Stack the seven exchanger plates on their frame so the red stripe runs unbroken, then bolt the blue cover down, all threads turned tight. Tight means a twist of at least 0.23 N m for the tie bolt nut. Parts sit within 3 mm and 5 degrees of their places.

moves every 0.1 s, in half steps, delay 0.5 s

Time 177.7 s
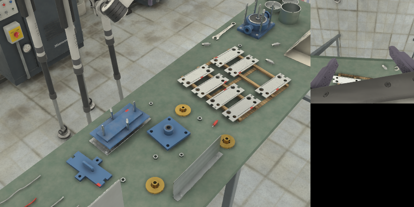C545 R494750691500600500543500590110e451721618

hold
B502502498
B506506492
B512512484
B519518476
B525523468
B530528461
B535532455
B539536451
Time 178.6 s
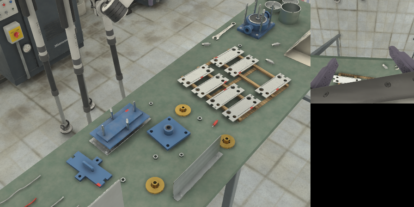C545 R496750690500600500545500589110e452721617

B542538447
B544539445
B545540443
B545541443
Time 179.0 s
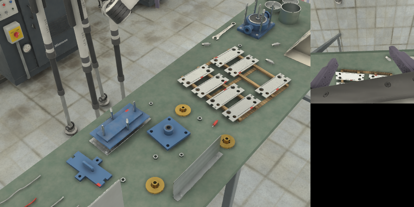C545 R506750682500600500553500585110e455721614

B544540444
B542538446
B540535449
B536532454
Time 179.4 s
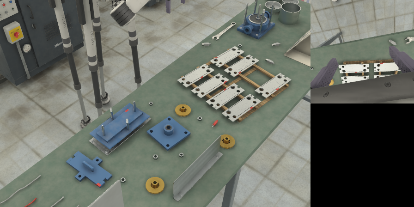C545 R522750668500600501566500575110e461721609

B531529460
B526525467
B520519474
B514513481
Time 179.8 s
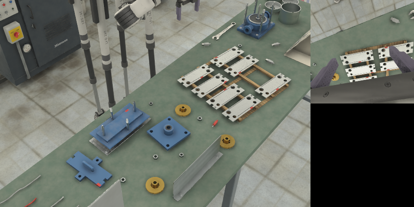C545 R536750650500600501577500563110e465721602

B508508489
hold
hold
hold
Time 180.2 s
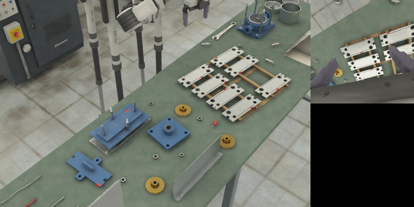C545 R543750637500600501584500554110e468721596

hold
hold
R512512500500508500476
R527526498500520500500
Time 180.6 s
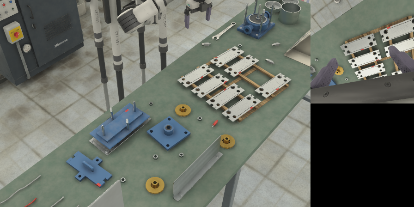C545 R545751633500600501585500552110e469721594

R547544497500534500500
R565558495500546500500e547494495
R580572493498556498500e572518480
R590582493498562498500e587536474
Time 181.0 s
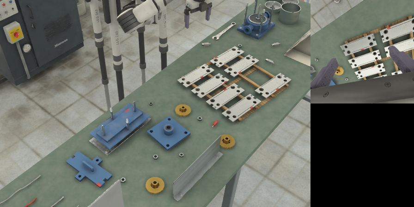C545 R545750633500600501585500552110e468721594

R594586493500564498500e590536481
R594586495500566498500e589542484
R594586495498566498500e588534492
R594586493498566498500e585522502
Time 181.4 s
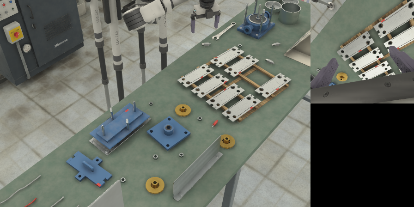C545 R554759633499600501595500531110e474719594

R594586493498566498500e583514510
R590586493498566498500
R580580493498562498500
R565570495498552498500
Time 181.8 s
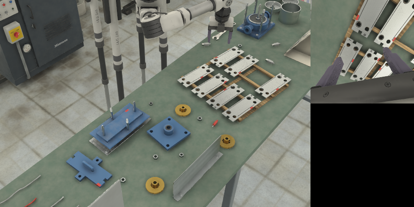C545 R575778631500600501598501479086e493726590

R543554498500532498500
R522540499
R508520499
R502508500
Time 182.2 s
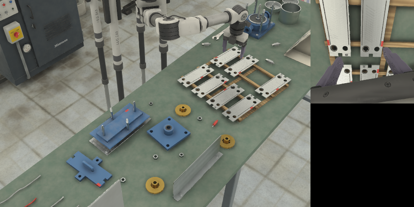C545 R594796629500600500577500437086e511730591

hold
R500500500
hold
R500508498
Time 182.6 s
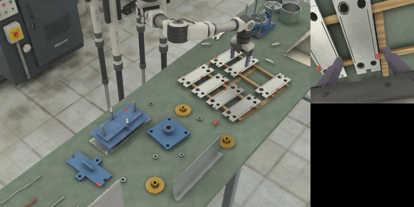C545 R602807628500600500563500423086e520735593

R500520498
R502530498
R502532498
R500530500
R500524500500500500460
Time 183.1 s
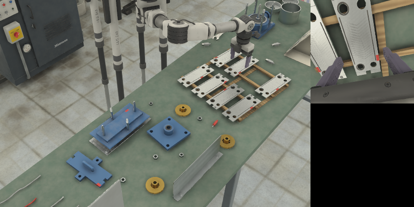C545 R602807628500600500564500423086e521736593

R500512500500500500460
R500506500500500500460
R500502500500500500460
R500500500500500500460
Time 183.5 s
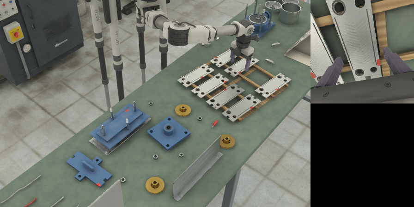C545 R602813628500600500564500423086e521738592

R500500500500500500490
R500500500500500500490
R500500500500500500490
hold
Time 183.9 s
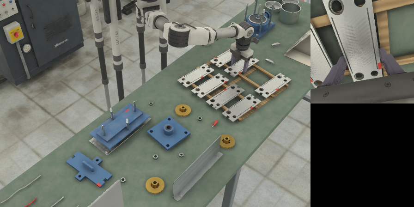C545 R602816628500600500564500423070e522740592

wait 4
R500482500
R498460498500502500500
R487436490500508500500
R469424479500518500500
R436440456500538500500
R404464436500558500500
R389480426502566500500e372500476
